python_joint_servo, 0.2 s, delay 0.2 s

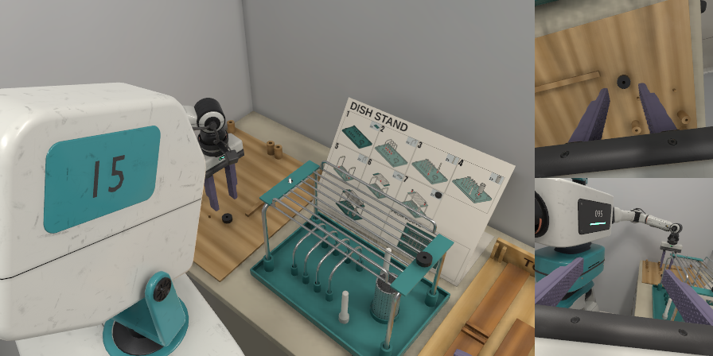R joints 28 54 -3 92 -31 106 -63, 340 -246 326, -34 94 -7, 94 34 -2, 128. L joints 99 79 -105 98 -89 84 -65, 415 467 91, 0 0 -100, -99 -11 0, 48. Torso joints 371. Base. Camera 29 -368 990, 39 62 -68, 81 -58 -7
right.servo_j([0.484, 0.940, -0.059, 1.606, -0.540, 1.850, -1.093])
right.gripper.move(0.128)
left.servo_j([1.732, 1.384, -1.839, 1.708, -1.552, 1.460, -1.141])
left.gripper.move(0.048)
torso.move(0.371)
base.move(0.000, 0.000, 0.000)

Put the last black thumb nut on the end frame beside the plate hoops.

right.servo_j([0.483, 0.940, -0.058, 1.607, -0.540, 1.850, -1.093])
left.servo_j([1.651, 1.374, -1.867, 1.700, -1.585, 1.349, -1.066])
